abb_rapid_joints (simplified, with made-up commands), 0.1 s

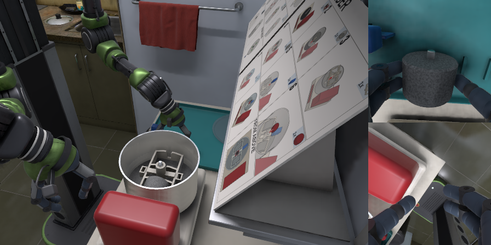R joints 38 -4 127 43 -110 118, 386 -367 1082, 0 0 -100, -71 -71 0, 35, tips 0 -27 145, 12 25 146, -12 25 146. L joints -27 -11 95 -26 -52 -137, 421 92 855, 0 0 -100, 100 10 0, 61, tips 0 38 145, 12 -40 146, -12 -40 146. Torso joints 784. Base. Camera 729 -591 1556, -28 72 -63, 93 36 0
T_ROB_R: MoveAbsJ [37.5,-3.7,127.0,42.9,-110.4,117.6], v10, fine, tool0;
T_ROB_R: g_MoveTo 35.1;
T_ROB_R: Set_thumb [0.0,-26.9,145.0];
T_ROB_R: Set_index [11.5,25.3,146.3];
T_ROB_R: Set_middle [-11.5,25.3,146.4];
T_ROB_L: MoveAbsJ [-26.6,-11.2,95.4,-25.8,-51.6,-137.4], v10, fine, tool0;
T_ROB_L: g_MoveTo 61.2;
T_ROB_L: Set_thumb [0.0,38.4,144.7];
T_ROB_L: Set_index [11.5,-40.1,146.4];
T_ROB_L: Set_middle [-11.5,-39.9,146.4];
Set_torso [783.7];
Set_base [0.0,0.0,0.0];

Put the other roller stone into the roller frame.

T_ROB_R: MoveAbsJ [37.6,-3.8,127.1,42.9,-110.5,117.6], v10, fine, tool0;
T_ROB_R: Set_thumb [0.0,-26.0,145.0];
T_ROB_R: Set_index [11.5,25.0,146.2];
T_ROB_R: Set_middle [-11.5,25.2,146.3];
T_ROB_L: MoveAbsJ [-26.9,-11.8,100.6,-24.5,-56.0,-139.6], v300, fine, tool0;
T_ROB_L: g_MoveTo 46.0;
T_ROB_L: Set_thumb [0.0,6.5,134.8];
T_ROB_L: Set_index [11.5,-11.2,140.4];
T_ROB_L: Set_middle [-11.5,-11.1,140.3];
